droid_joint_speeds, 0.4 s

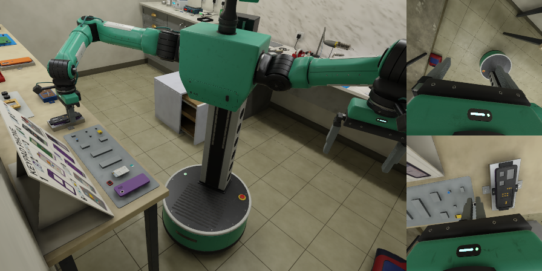R joints 109 84 -117 116 -93 80 -127, 465 -472 927, 4 0 -100, -36 -93 -1, 8. L joints 148 68 -131 95 111 -103 22, 512 497 1191, 0 0 -100, 0 -100 0, 110. Torso joints 617. Base. Camera 1050 346 1521, -75 -30 -58, -43 90 9

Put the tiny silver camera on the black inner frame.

[-0.08, 0.13, 0.08, -0.30, -0.12, -0.14, -0.40, 0.93, 0.00, 0.00, 0.00, 0.00, 0.00, 0.00, 0.00, 0.00, 0.000, 0.000, 0.000, 0.000]
